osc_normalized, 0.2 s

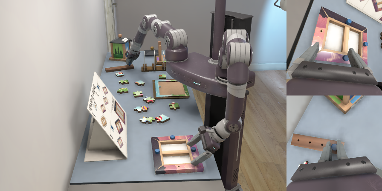R -53 -835 848, 0 -57 -82, -100 -1 0, 20. L 375 283 849, 45 -52 -73, -54 -81 25, 94. Base. Camera 1219 1126 1692, -52 -74 -43, -81 59 -3

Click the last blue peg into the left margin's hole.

[0.076, 0.059, 0.100, -0.002, 0.000, 0.080, 1.00, 0.000, 0.000, 0.000, 0.000, 0.000, 0.000, -1.00, 0.000, 0.000, 0.000]
